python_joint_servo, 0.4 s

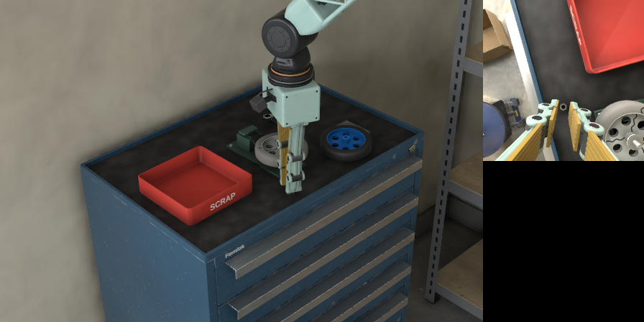R joints -15 40 96 0 44 -52, 815 216 44, 0 0 -100, 92 -38 0, 21. Torso joints 152. Camera -209 1211 1001, 65 -54 -54, -66 -75 -3
arm.servo_j([-0.270, 0.701, 1.669, -0.005, 0.771, -0.903])
arm.gripper.move(0.021)
torso.move(0.152)

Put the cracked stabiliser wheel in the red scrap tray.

arm.servo_j([-0.252, 0.651, 1.590, -0.001, 0.898, -0.694])
arm.gripper.move(0.076)
